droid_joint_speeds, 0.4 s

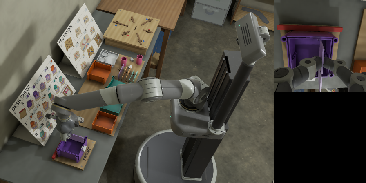R joints -41 54 -38 67 2 85 86, 697 214 139, -3 -9 -100, -27 -96 10, 0, tips 0 -7 173, 30 94 176, 0 12 176, -30 95 176. Torso joints 711. Base. Camera 458 1107 1608, -6 -63 -77, -100 -3 9

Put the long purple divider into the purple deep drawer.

[0.01, 0.02, 0.02, 0.03, 0.05, -0.07, 0.01, 1.00, 0.000, 0.000, 0.000, 0.000, 0.000, 0.000, 0.000, 0.000, 0.000, 0.000, 0.000, 0.000, 0.000, 0.000, 0.000, 0.000]
